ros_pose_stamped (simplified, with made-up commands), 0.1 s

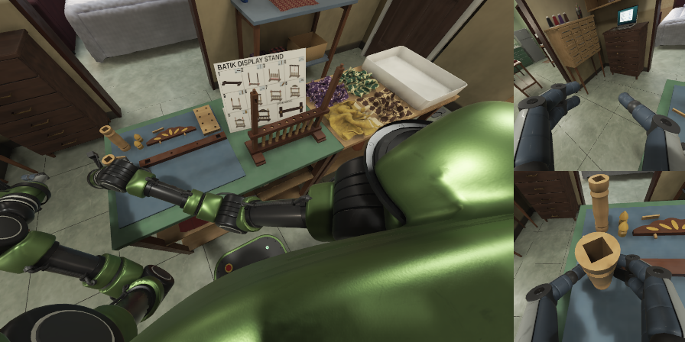R 625 314 103, 78 8 -62, 10 -99 0, 34, tips 0 -26 144, 12 25 146, -12 26 147. L 541 486 256, 72 64 -28, 55 -77 -32, 55, tips 0 37 145, 12 -36 147, -12 -35 146. Base. Head -26 61. Camera 92 -26 673, 43 -21 -88, -43 -90 0
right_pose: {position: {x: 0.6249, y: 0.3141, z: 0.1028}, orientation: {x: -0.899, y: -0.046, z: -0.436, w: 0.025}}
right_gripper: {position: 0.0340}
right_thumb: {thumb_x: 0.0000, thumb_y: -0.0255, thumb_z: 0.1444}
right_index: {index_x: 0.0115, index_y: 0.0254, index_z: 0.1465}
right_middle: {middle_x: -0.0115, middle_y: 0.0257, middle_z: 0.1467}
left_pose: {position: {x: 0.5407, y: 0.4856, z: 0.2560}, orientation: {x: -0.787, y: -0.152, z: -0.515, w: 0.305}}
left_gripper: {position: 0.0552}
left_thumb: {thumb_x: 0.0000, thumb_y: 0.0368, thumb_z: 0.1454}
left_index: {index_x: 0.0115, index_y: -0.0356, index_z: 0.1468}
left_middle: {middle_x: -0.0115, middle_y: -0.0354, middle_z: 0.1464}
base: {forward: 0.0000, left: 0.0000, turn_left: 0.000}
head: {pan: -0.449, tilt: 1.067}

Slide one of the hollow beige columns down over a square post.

right_pose: {position: {x: 0.6235, y: 0.2797, z: 0.1431}, orientation: {x: -0.904, y: -0.002, z: -0.426, w: 0.043}}
right_gripper: {position: 0.0190}
right_thumb: {thumb_x: 0.0000, thumb_y: -0.0057, thumb_z: 0.1369}
right_index: {index_x: 0.0115, index_y: 0.0089, index_z: 0.1410}
right_middle: {middle_x: -0.0115, middle_y: 0.0076, middle_z: 0.1408}
left_pose: {position: {x: 0.5405, y: 0.4855, z: 0.2562}, orientation: {x: -0.786, y: -0.152, z: -0.515, w: 0.305}}
left_gripper: {position: 0.0555}
left_thumb: {thumb_x: 0.0000, thumb_y: 0.0375, thumb_z: 0.1454}
left_index: {index_x: 0.0115, index_y: -0.0356, index_z: 0.1469}
left_middle: {middle_x: -0.0115, middle_y: -0.0357, middle_z: 0.1465}
base: {forward: -0.0001, left: 0.0001, turn_left: 0.000}
head: {pan: -0.447, tilt: 1.067}
